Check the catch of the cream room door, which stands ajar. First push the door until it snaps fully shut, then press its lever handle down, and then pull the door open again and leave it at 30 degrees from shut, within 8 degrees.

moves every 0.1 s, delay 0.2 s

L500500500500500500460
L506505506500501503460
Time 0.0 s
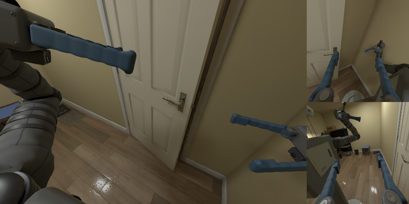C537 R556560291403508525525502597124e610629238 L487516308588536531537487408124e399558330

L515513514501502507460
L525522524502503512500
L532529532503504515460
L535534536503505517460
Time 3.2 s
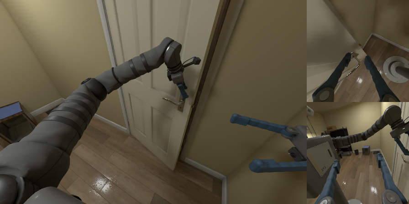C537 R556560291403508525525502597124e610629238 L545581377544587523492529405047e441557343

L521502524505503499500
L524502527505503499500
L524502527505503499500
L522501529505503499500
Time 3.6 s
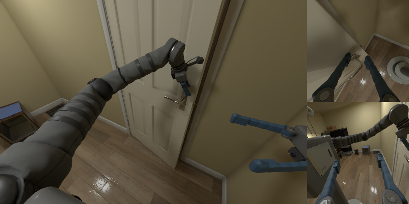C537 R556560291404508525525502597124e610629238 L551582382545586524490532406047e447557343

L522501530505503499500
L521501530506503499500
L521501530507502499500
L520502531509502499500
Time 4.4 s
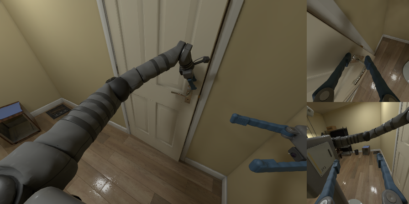C537 R556560291404508525525502597124e610629238 L567583404549580534484546413047e466555341

L518501533
L514500526
hold
hold
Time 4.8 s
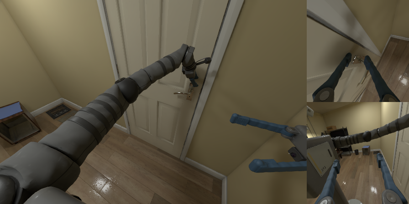C537 R556559291404508525525502597124e611629238 L573583415550576541485554417043e475555339

L503501506
hold
hold
L501501506500500501500
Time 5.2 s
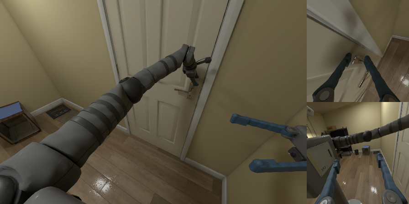C537 R556559291404508525525502597124e611629238 L574583417551576541485555418044e479554337

L491505504499501506500
L478509502499503511500
L462517502498504516500
L452522500498504519500
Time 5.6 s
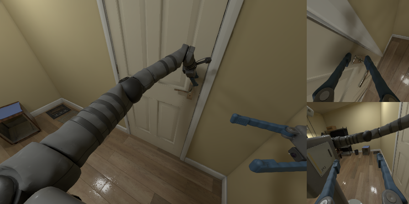C537 R556559291404508525525502597124e610629238 L573583417550576541484555418045e479553337

L451526500499505520500e484501506
L455532504501505520500
L466539510502504516500
L480542513503502511500
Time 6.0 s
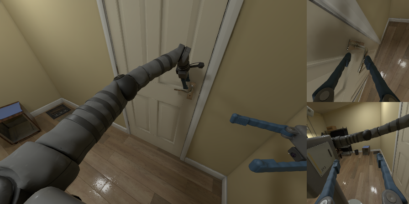C537 R556560291403508525525502597124e610629238 L559590417536585539469550419047e474552339

L493537513503501505500
L500529511503500502500
L502517507
hold
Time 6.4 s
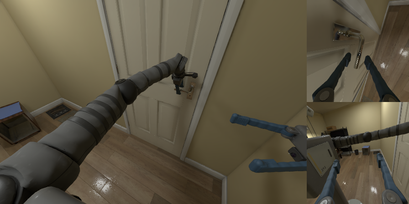C537 R556560291403508525525502597124e610629238 L550604421524588540459547422047e473556339

hold
L501500500500500500460
L501500500500500500460
L501500500500500500460
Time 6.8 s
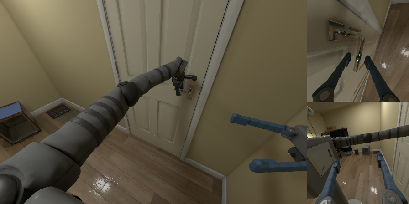C537 R556560291403508525525502597124e610629238 L551608423524588542459548422047e475559338

L500500500500500500460
L500500500500500500482
hold
hold
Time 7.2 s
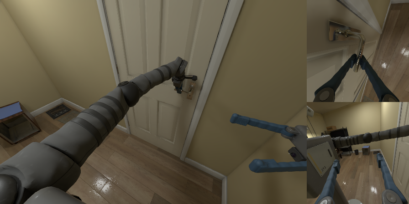C537 R556560291404508525525502597124e610629238 L551608423524588542459548422008e476559338

hold
L501505499497500493500
L502509498493500487500
L503513498491499482500
L504513498490499482500
L505513497490499481500
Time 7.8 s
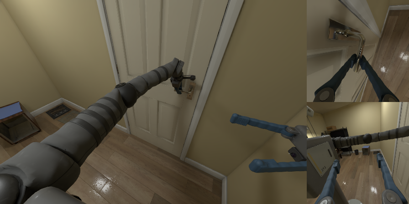C537 R556560291404508525525502597124e610629238 L551610423532587538463548420008e473561339

L506513497490499481500
L506513496490498481500
L507513496491498482500
L508512495491498481500
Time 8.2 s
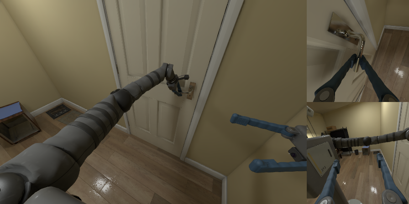C537 R556560291404508525525502597124e610629238 L553614422549582529473546416008e467568340

L508512495491498481500
L508511495491498482500
L507510496492498485500
L503507494494499490500
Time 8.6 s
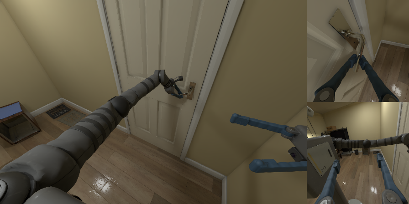C537 R556560291404508525525502597124e610629238 L556618420569570521485541410007e463576339

L498505490496501495500
L493504483496503498500
L488505477496505499500e477517498
L483504471496506500500e470519497
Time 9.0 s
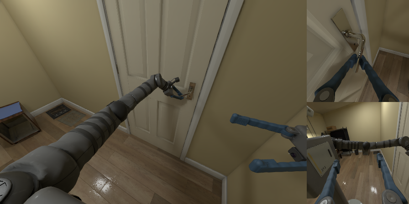C537 R556560291404508525525502597124e610629238 L556619419576562518490539408007e460582338

L478504466497508501500
L471502461498509504500
L466500458500509507500
L460498458504510510500
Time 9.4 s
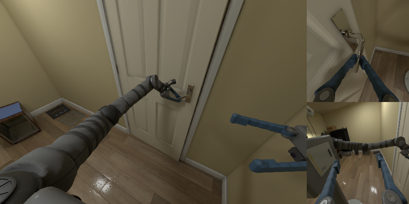C537 R556560291403508525525502597124e610629238 L549619409577562510481538409007e450588337

L456495459506510512500
L455493462509510514500
L454492464510510515500
L454490467511509515500
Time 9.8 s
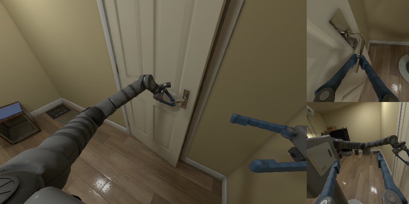C537 R556560291403508525525502597124e610629238 L536617395571571506466541416007e432589336

L454490468512509515500e460481493
L454489469512509515500
L453488470512509514500
L453488470512509513500
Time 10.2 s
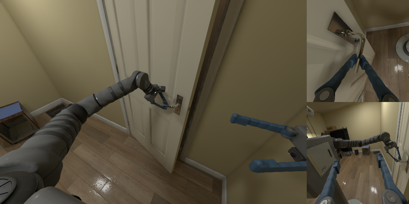C537 R556560291403508525525502597124e610629238 L520614384558581511449546428007e416583334

L453489471511509511500
L456491473509509509500
L460493476506507507500
L467495480504506506500
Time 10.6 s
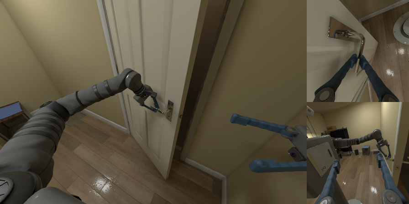C537 R556560291403508525525502597124e610629237 L504610373547587518434548442007e401576329

L473497484502504504500
L481498488
L486499492499501501500
L493499495499500501500
